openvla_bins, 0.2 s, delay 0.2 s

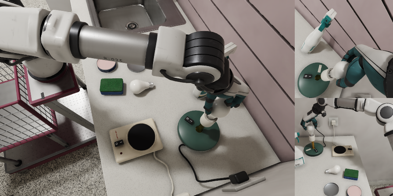R 201 23 488, 5 66 75, 92 -32 22, 53, tips 14 12 124, 24 80 126, 6 80 125, -10 42 56. Camera 657, 3 -48 -88

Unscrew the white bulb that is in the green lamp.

128 129 127 129 109 91 104 127 117 129 128 132 128 127 132 129 128 127 129
